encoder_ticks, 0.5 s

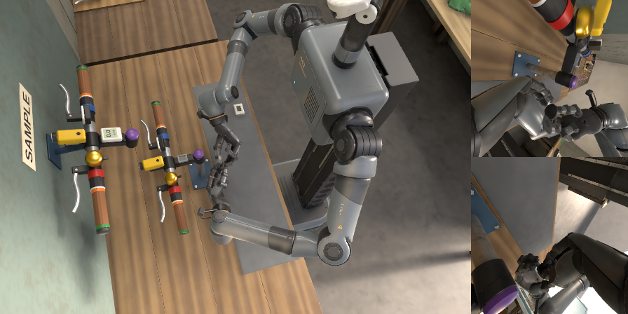R joints 21 48 -48 128 84 -52 -149, 403 54 1045, 45 84 -30, -83 27 -49, 6, tips 17 36 123, 25 59 124, 6 57 124, -14 43 56. L joints 17 53 -37 97 130 -68 54, 415 78 1037, -50 -82 29, -32 49 81, 44, tips 17 -16 123, 26 -77 124, 6 -78 124, -13 -40 67. Torso joints 818. Base. Camera 521 539 2210, -13 -39 -91, -97 25 3
2284,2591,1502,3506,3002,1459,357,6,17,36,123,25,59,124,6,57,124,-14,43,56,2246,2646,1627,3154,3532,1275,2667,44,17,-16,123,26,-77,124,6,-78,124,-13,-40,67,818,0,0,2048

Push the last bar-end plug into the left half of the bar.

2284,2591,1502,3506,3002,1459,357,0,21,59,114,24,45,119,6,46,119,-13,42,57,2246,2646,1628,3154,3532,1275,2666,31,17,-23,123,26,-69,124,6,-69,124,-13,-40,66,818,0,0,2048
